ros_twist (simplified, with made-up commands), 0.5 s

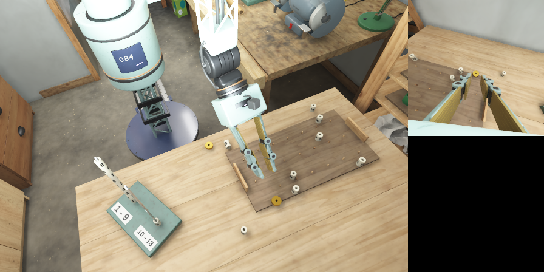R 801 267 120, 66 9 -75, 14 -99 1, 30. Camera 1100 46 805, -57 12 -81, 36 93 -12

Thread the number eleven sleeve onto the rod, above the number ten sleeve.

twist: {linear: {x: 0.038, y: 0.177, z: -0.036}, angular: {x: 0.00, y: -0.01, z: 0.18}}
gripper: {position: 0.030}
